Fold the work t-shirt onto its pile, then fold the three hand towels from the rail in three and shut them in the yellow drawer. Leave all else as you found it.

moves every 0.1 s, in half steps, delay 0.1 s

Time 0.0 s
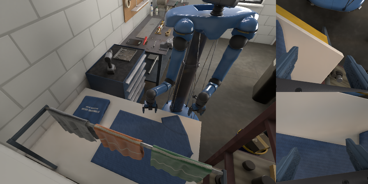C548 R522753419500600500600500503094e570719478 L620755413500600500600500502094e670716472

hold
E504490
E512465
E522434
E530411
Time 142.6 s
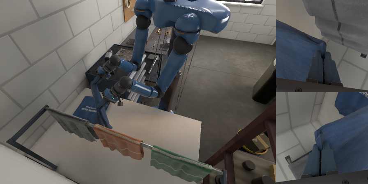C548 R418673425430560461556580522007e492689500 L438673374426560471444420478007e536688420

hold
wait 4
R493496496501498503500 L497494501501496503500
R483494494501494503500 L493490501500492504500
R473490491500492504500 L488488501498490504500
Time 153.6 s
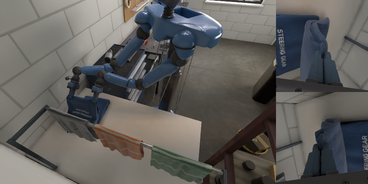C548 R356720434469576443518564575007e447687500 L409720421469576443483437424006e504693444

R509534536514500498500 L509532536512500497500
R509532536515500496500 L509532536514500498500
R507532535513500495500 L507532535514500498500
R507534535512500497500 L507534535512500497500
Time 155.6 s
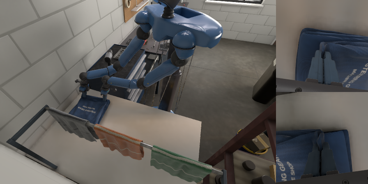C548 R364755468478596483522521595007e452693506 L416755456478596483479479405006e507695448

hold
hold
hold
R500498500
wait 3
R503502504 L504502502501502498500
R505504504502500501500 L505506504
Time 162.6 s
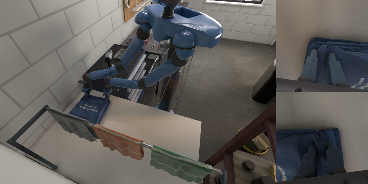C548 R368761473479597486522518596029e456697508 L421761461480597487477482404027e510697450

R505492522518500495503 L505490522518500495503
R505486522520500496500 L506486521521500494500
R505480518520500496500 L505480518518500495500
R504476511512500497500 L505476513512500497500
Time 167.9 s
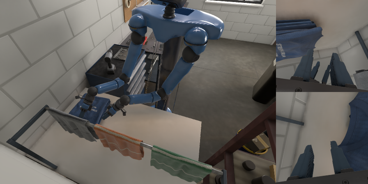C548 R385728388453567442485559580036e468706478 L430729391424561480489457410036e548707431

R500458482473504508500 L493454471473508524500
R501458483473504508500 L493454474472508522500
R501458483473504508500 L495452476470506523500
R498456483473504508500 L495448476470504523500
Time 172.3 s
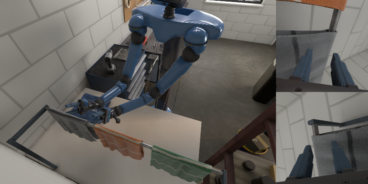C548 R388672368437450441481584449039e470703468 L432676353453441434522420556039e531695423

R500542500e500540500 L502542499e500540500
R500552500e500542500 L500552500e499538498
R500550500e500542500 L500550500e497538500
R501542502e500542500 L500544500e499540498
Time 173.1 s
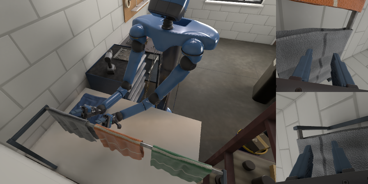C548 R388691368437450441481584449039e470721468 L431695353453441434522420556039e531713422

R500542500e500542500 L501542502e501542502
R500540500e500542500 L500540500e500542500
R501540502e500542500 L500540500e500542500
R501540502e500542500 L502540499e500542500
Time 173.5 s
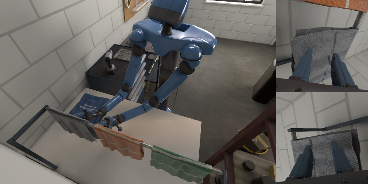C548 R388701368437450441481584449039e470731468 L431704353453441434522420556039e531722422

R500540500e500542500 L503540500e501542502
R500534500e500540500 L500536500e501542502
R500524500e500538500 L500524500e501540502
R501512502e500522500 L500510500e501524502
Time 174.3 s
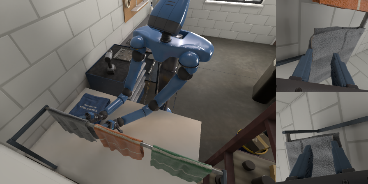C548 R388711368437449441481584449039e470743469 L432714353453441434522420556039e531734423

R498500494 L498500494
R495500486 L497500487
R493498480 L494498481
R492498478 L493498477
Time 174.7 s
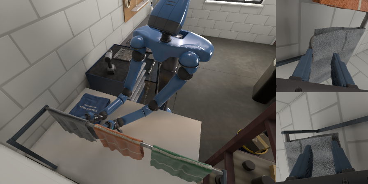C548 R387711366437450441481584449039e469741466 L431714351453441434522420556039e530732421

R492498478 L492494475
R492498478 L493494477
R494498481 L494492481
R495496486500500500497 L495492486500500500497
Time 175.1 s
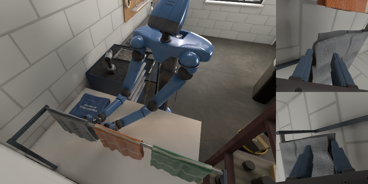C548 R385711362437449441481584449039e467738463 L429713346453441434522420556039e527729418

R495492488500500500497 L496488490500500500497
R496488490 L496486493
R498486491 L496484493
R498484491 L499484493
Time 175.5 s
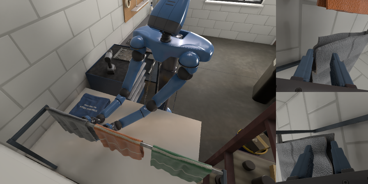C548 R384709358437449441481584449036e465735460 L428711343453441434522420556036e525726416

R498482491 L499486493
R496484490500500500497 L496486493500500500497
R498490491 L496488493
R496494493500500500490 L498492494500500500490
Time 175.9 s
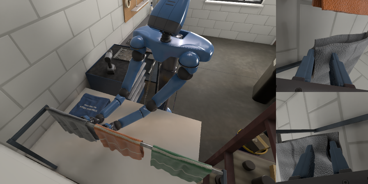C548 R384706357437449441481584449033e465733458 L428708342453441434522420556033e525726415

R498498494500500500489 L499498496
R499502496500500500490 L499504496500500500490
R499508496500500500490 L499508496
R499508496500500500493 L499506496500500500493
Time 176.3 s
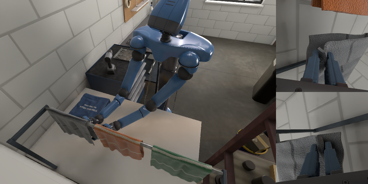C548 R383705355437449441481584449014e464732457 L427707340453441434522420556014e524724415

R500506497500500500493 L499504496500500500493
R499504498500500500495 L500504497500500500494
L502502499500500500494
L500500500500500500495
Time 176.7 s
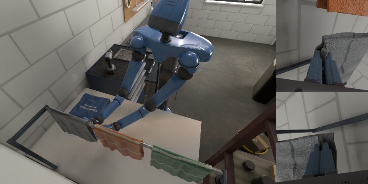C548 R383707354437449441481584449004e464731456 L427709339453441434522420556009e523723414

L500500500500500500495
hold
R500498500500500500490
hold
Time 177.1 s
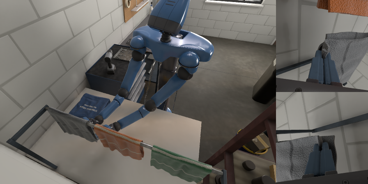C548 R383707354437449441481584449004e463731456 L427709339453441434522420556005e523722413

hold
hold
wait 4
R504500507503498500500 L502498506502506499500
R508498515504496502500 L505498514503512500500
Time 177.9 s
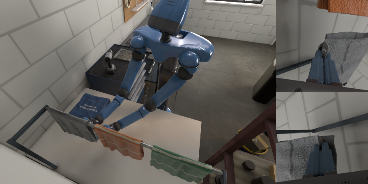C548 R383707354437450440481584449004e464732457 L427709339453441434522420556005e524724414

R510496523506496500500 L508496522503516500500
R511494528507496502500 L511490528503522500500
R512490532510494502500 L513486531505526496500
R512486535510494502500 L513484534506526495500
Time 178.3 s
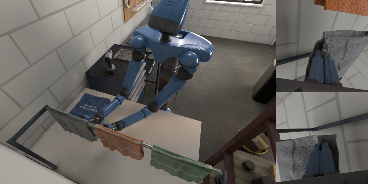C548 R385706359440452436482586453004e466738464 L429707344443443440529418550005e534734418

R513484536511494501500 L515482535506524492500
R515482535513496499500 L513478534506522489500
R513478534513498499500 L513476531508520488500
R512476529511498498500 L512474529508516488500
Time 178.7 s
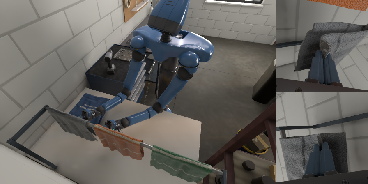C548 R388702367443458430483590460004e469744471 L431703352430451449531414540005e543742421

R508478525509498498500 L510476523506512489500
R506480522507500499500 L506476522505510490500
R506478519507500499500 L506476519503508492500
R506474519507500499500 L507472518506506492500
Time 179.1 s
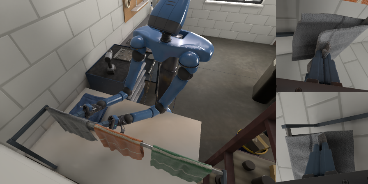C548 R389698372443463427485592465004e471745474 L433699356422459453527410534005e546744423

R507470520507502499500 L509468519508506491500
R507470520507502499500 L509466519506504492500
R506472519506502498500 L507470518505502493500
R505476514504502499500 L505476514505502493500
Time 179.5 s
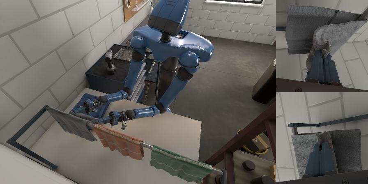C548 R391691377442468425485594471004e471746476 L435691361417466455522407529005e546744423

R502482509504502499500 L504482510503502495500
R501490504 L503490503
hold
hold
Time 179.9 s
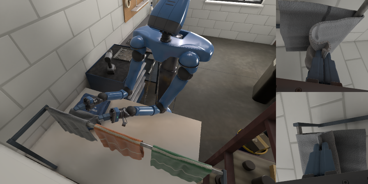C548 R392688379441470425486595473004e471746476 L436688362416470455520406527005e546744423

L501500502
hold
hold
R498494501 L500496500
R498486501e500486500 L500486500e500486500
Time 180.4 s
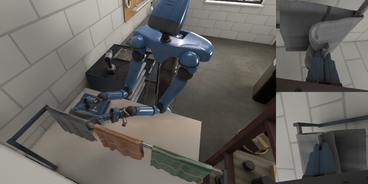C548 R392688379441470425486595473004e471746476 L436688362416470455520406527005e546744423

R500476500e500474500 L501476502e501474502
R500468500e500466500 L503468500e503466500
R500460500e499462498 L503462500e500462500
R500452500e497458497 L503452500e499458498
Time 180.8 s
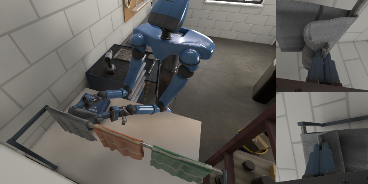C548 R392681379441470425486595473004e471739476 L435681362416470455520406527005e546737423

R500448500e497456497 L501448502e496458498
R498454501e499458498 L500454500e499458498
R498460501e500460500 L501460502e500460500
R500462500e500460500 L503462500e501462502
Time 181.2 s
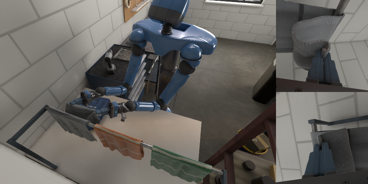C548 R392672379441470425486595473004e470732475 L435672362416470455520406527005e545730423

R500458500e500460500 L503460500e500460500
R500460500e500460500 L502460499e500460500
R498460501e500460500 L500460500e500460500
R498462501e500460500 L501460502e501460502
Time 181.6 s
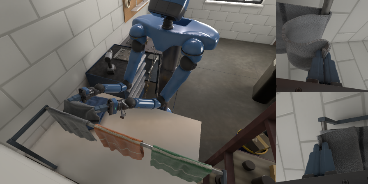C548 R392662379441470425486595473004e470721475 L435662362416470455520406527005e545719423

R498458501e500460500 L501458502e501460502
R500460500e500460500 L501460502e501460502
R500458500e500460500 L501458502e500460500
R500460500e500460500 L503462500e501460502
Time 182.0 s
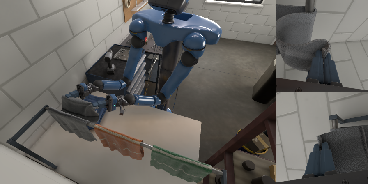C548 R392653379441470425486595473004e470712475 L435653362416470455520406527005e545710423

R500458500e500460500 L503460500e500460500
R500458500e500460500 L500458500e500460500
R498458501e500460500 L500458500e500460500
R498460501e500460500 L501460502e500460500
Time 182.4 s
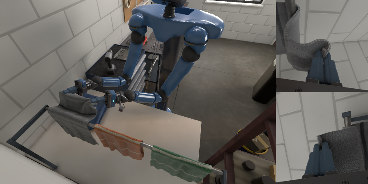C548 R392645379441470425486595473004e470705475 L435645362416470455520406527005e545703423

R500460500e501460502 L503462500e503462500
R501460502e501460502 L503460500e501460502
R501458502e500460500 L503458500e500460500
R500458503e500460500 L501458502e500460500
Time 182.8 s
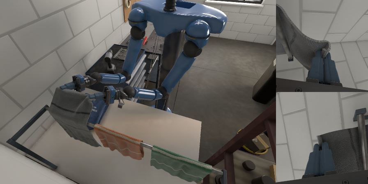C548 R392636379441470425486595473004e470696475 L435636362416470455520406527005e545694423

R498460501e500460500 L501460502e500460500
R498464501e501460502 L501464502e501462502
R500470500e503462503 L501470502e505464503
R500480500e503472503 L501480502e504472502
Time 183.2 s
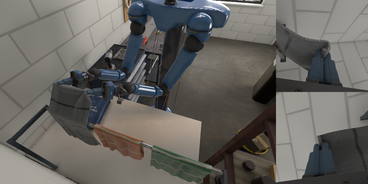C548 R392628379441470425486595473004e470687475 L435628362416470455520406527005e545685423

R500488500e501486502 L501490502e503486500
hold
hold
hold
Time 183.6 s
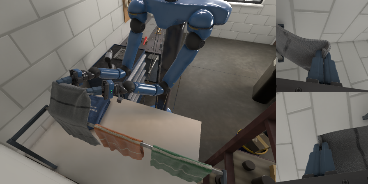C548 R392626379441470425486595473004e471683476 L435626362416470455520406527005e546682424

hold
hold
E500493
L503498500 E500473
E500450
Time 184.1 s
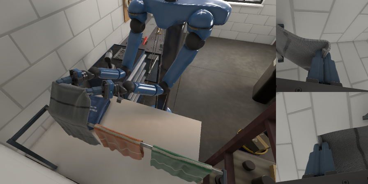C548 R392626379441470425486595473004e471683476 L435626362416470455520406527005e546682423

E500437
E500446
hold
hold
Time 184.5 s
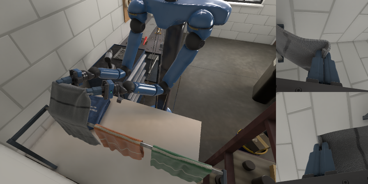C548 R392626378441470425486595473004e471683476 L435626362416470455520406527005e546682423

hold
hold
hold
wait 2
R500488503 L503486503502498499500
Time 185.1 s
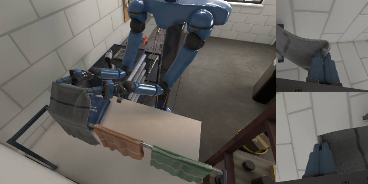C548 R392626379441470425486595473004e471683476 L435626362416470455520406527005e546682423

R501474504 L503472503503496500500
R502458506503498500500 L502460506503494500500
R501450507504498499500 L504450507504492499500
R501442507504498499500 L504442507504492499500
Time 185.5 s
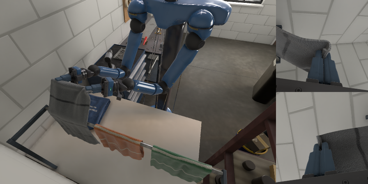C548 R392621379441470425486595473004e469682474 L436621363417470452519405526005e544680423

R502438509504498499500 L504436507504490499500
R502436509504496499500 L505434506504490499500
R504434507504496499500 L505434506506490500500
R502434506504496499500 L504436507506490500500
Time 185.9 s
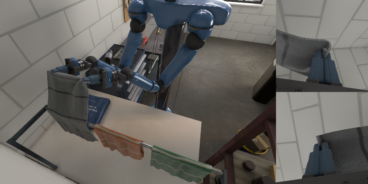C548 R392608381443473422487596476004e464678470 L436607364421473445516404524005e537676422

R502434509 L504436507504490499500
R502436509504498499500 L504436510504490499500
R502436509504496499500 L505434509506490498500
R504434507504496499500 L504434507506490498500
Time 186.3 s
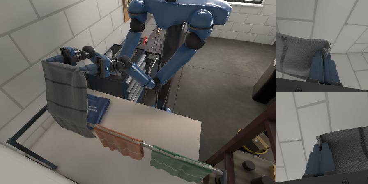C548 R393593382445476420489597478004e458672464 L437593365425475438514403522005e528669422

R504434507504498499500 L504434507504490499500
R504436507504498499500 L504436507504490499500
R504436507504496499500 L504436507506490500500
R502434509504496499500 L504436507506490500500
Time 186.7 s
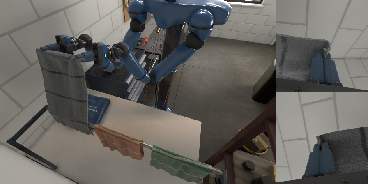C548 R394577384447479418490598481004e449660457 L438577367430479431511402519005e517656422

R501436507503496497500 L504436507504490499500
R502442506503498497500 L502440509504490499500
R504448507504498499500 L504446507504490499500
R502456506 L504458505503492497500
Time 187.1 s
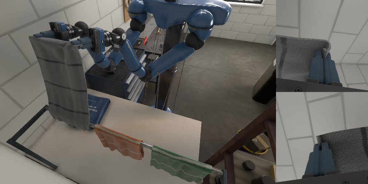C548 R394564385448482416492598483004e443649453 L438564369436482425510402516005e509645423

R503468503502498499500 L503470503502496499500
R503482500 L501484502
L501494502
hold
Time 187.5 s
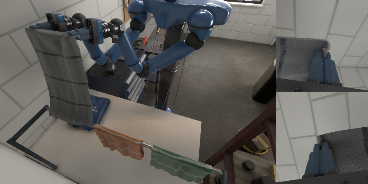C548 R394558386449483416493598484004e441645452 L438558369438483423509402515005e507641423

hold
hold
B497499501
B487497506
